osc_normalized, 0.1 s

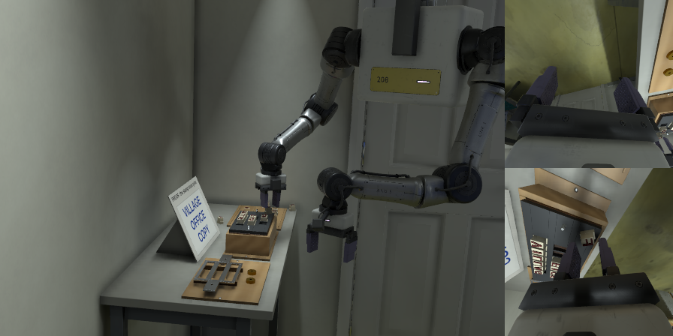R 109 -439 117, 0 0 -100, -88 48 0, 32. L 449 -2 138, 0 0 -100, 0 -100 0, 94. Base. Camera 1644 666 612, -78 -60 -19, -62 79 3

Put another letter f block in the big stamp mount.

[0.006, 0.000, -0.030, 0.000, 0.000, 0.000, 0.32, 0.000, 0.000, 0.000, 0.000, 0.000, 0.000, -1.00, 0.000, 0.000, 0.000]
